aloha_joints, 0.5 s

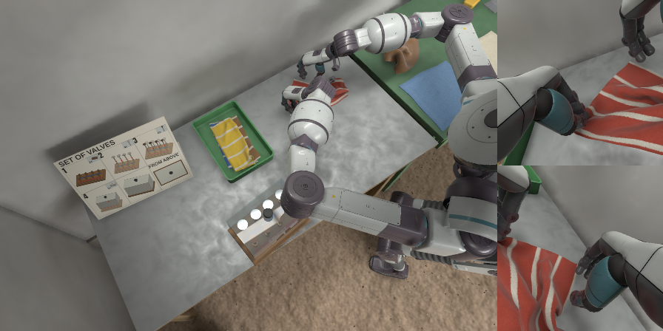R joints 114 71 -78 113 61 -65 47, 753 -366 57, -1 0 -100, 100 -1 -1, 36, tips 21 30 153, 30 86 155, 6 87 155. L joints 132 14 -100 98 58 -73 83, 760 -180 53, -1 0 -100, -99 17 1, 0, tips 20 -50 153, 30 -60 154, 5 -61 154. Torso joints 291. Base. Camera 519 630 1268, 23 -36 -91, -91 -42 -6
[2.297, 0.241, -1.738, 1.718, 1.010, -1.276, 1.443, 0.00, 0.020, -0.050, 0.153, 0.030, -0.060, 0.154, 0.005, -0.061, 0.154, 1.985, 1.238, -1.364, 1.968, 1.064, -1.138, 0.821, 0.30, 0.021, 0.030, 0.153, 0.030, 0.086, 0.155, 0.006, 0.087, 0.155, 0.291, 0.000, 0.000, 0.000]

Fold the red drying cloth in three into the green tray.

[2.299, 0.252, -1.737, 1.731, 1.009, -1.278, 1.443, 0.00, 0.025, -0.079, 0.140, 0.028, -0.041, 0.145, 0.007, -0.051, 0.149, 2.006, 1.200, -1.400, 1.927, 1.061, -1.107, 0.800, 0.30, 0.021, 0.030, 0.153, 0.030, 0.086, 0.155, 0.006, 0.087, 0.155, 0.290, 0.000, 0.000, 0.000]
